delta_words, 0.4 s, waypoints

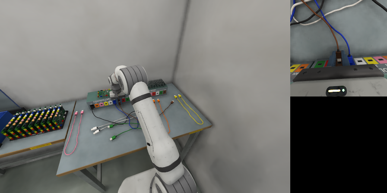R -213 596 635, 0 100 0, -95 0 -30, 17. Base. Camera 644, 0 64 77, 100 0 0

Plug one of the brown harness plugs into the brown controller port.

R left 2 away 8 close 17 B500500500
